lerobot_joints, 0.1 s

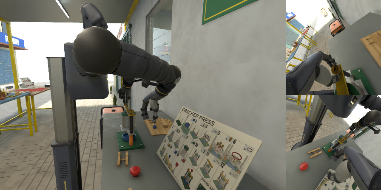R joints 104 82 -114 125 -58 70 100, 318 -267 252, 0 0 -100, -39 92 0, 43, tips 14 18 124, 24 76 126, 6 76 125, -10 40 66, -21 39 60. L joints 101 10 -112 133 110 -96 -139, 249 114 233, 0 0 -100, 23 -97 -1, 31, tips 17 -25 124, 24 -71 125, 7 -72 125, -10 -41 57, -22 -41 52. Torso joints 841. Base. Camera 162 -871 466, 20 97 -17, 98 -20 1
{"right_j1.pos": 104.3, "right_j2.pos": 82.0, "right_j3.pos": -114.3, "right_j4.pos": 124.9, "right_j5.pos": -57.5, "right_j6.pos": 70.4, "right_j7.pos": 100.4, "right_grip.pos": 44, "right_thumb_x.pos": 14.5, "right_thumb_y.pos": 18.0, "right_thumb_z.pos": 124.1, "right_index_x.pos": 24.0, "right_index_y.pos": 75.5, "right_index_z.pos": 125.5, "right_middle_x.pos": 6.4, "right_middle_y.pos": 75.7, "right_middle_z.pos": 125.1, "right_ring_x.pos": -9.6, "right_ring_y.pos": 40.1, "right_ring_z.pos": 65.6, "right_little_x.pos": -21.4, "right_little_y.pos": 39.1, "right_little_z.pos": 59.7, "left_j1.pos": 100.5, "left_j2.pos": 9.8, "left_j3.pos": -111.8, "left_j4.pos": 132.6, "left_j5.pos": 109.6, "left_j6.pos": -96.0, "left_j7.pos": -138.7, "left_grip.pos": 33, "left_thumb_x.pos": 16.6, "left_thumb_y.pos": -25.0, "left_thumb_z.pos": 124.2, "left_index_x.pos": 24.4, "left_index_y.pos": -70.9, "left_index_z.pos": 125.4, "left_middle_x.pos": 6.7, "left_middle_y.pos": -71.7, "left_middle_z.pos": 125.2, "left_ring_x.pos": -9.6, "left_ring_y.pos": -41.2, "left_ring_z.pos": 57.2, "left_little_x.pos": -22.1, "left_little_y.pos": -40.7, "left_little_z.pos": 51.9, "t1.pos": 841.1, "forward.pos": 0.0, "left.pos": 0.0, "turn_left.pos": 0.0}

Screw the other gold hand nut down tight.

{"right_j1.pos": 104.3, "right_j2.pos": 81.9, "right_j3.pos": -114.4, "right_j4.pos": 124.9, "right_j5.pos": -57.6, "right_j6.pos": 70.3, "right_j7.pos": 100.5, "right_grip.pos": 45, "right_thumb_x.pos": 14.6, "right_thumb_y.pos": 18.0, "right_thumb_z.pos": 124.1, "right_index_x.pos": 23.9, "right_index_y.pos": 75.6, "right_index_z.pos": 125.5, "right_middle_x.pos": 7.1, "right_middle_y.pos": 76.4, "right_middle_z.pos": 124.9, "right_ring_x.pos": -9.6, "right_ring_y.pos": 40.1, "right_ring_z.pos": 65.7, "right_little_x.pos": -20.8, "right_little_y.pos": 38.9, "right_little_z.pos": 59.2, "left_j1.pos": 99.9, "left_j2.pos": 17.2, "left_j3.pos": -112.0, "left_j4.pos": 128.5, "left_j5.pos": 116.8, "left_j6.pos": -90.0, "left_j7.pos": -126.6, "left_grip.pos": 45, "left_thumb_x.pos": 15.6, "left_thumb_y.pos": -18.0, "left_thumb_z.pos": 124.2, "left_index_x.pos": 23.4, "left_index_y.pos": -76.6, "left_index_z.pos": 125.5, "left_middle_x.pos": 6.7, "left_middle_y.pos": -76.3, "left_middle_z.pos": 125.2, "left_ring_x.pos": -9.6, "left_ring_y.pos": -40.2, "left_ring_z.pos": 63.2, "left_little_x.pos": -21.0, "left_little_y.pos": -39.7, "left_little_z.pos": 54.9, "t1.pos": 841.6, "forward.pos": 0.0, "left.pos": 0.0, "turn_left.pos": 0.0}
